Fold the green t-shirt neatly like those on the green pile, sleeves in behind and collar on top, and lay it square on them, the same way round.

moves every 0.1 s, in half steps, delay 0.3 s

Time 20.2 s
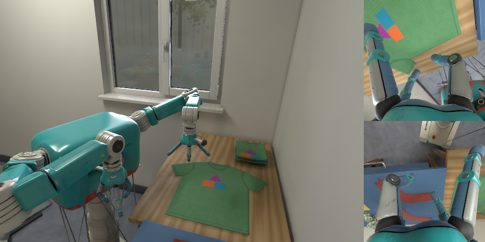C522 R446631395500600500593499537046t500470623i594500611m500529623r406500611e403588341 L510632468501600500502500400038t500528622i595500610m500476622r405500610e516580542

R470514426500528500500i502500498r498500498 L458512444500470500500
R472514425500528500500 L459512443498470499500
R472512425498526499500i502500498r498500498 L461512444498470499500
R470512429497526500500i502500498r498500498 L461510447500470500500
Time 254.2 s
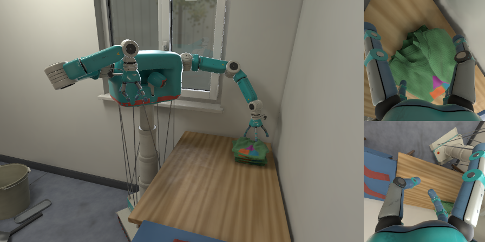C522 R446566484500600500568500573026t500480623i596500608m500520623r404500608e381539465 L629655577516599494595483473126t500573623i596500609m500427623r409500613e585550616

L500518503498500496500
L500514500498500496500
L500512500
L499508502
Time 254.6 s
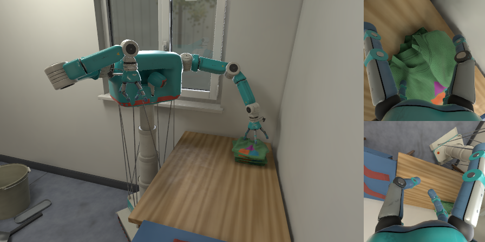C522 R446566484500600501568500573026t500480623i596500608m500520623r404500608e381539465 L630660577522597492594477473126t500573623i596500609m500427623r409500613e585553614

hold
Lm500501500
hold
L502500501
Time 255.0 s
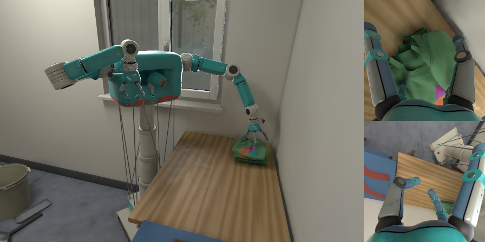C522 R446566484500600500568500573026t500480623i596500608m500520623r404500608e381539465 L630662577523597492593476473126t500573623i596500609m500427623r409500613e585554614

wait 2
L499498502
L496498502
L496500502
L496500502
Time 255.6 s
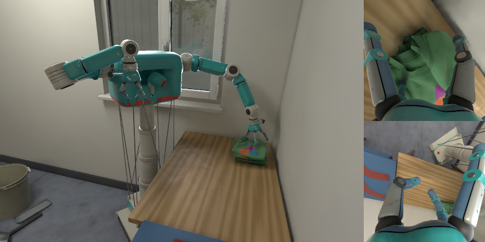C522 R446566484500600500568500573026t500480623i596500608m500520623r404500608e381539465 L630662577522597492593476473126t500573623i596500609m500427623r409500613e585555614

L494500501
L492500501
L489500501
L486500501
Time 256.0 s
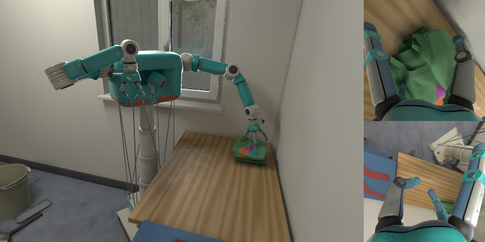C522 R446566484500600500568500573026t500480623i596500608m500520623r404500608e381539465 L629663577523597492593476473126t500573623i596500609m500428623r409500613e585554614

L483502502m500497499
L482502503m500496499
L479502503m500495498
L476502504m500494498
